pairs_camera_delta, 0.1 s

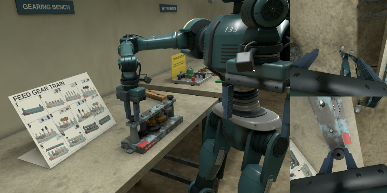R -49 79 924, 6 95 30, 78 14 -60, 31. L 218 48 475, 6 95 30, -60 -20 77, 110. Base. Camera 492, -6 -95 -30

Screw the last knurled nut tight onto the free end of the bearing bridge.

R: position x=+1 y=+0 z=+1 rotation rx=+1.7 ry=+27.1 rz=+8.6 grip=-31 | L: position x=+0 y=-1 z=+0 | base forward=+0 left=+0 turn_left=+0.0
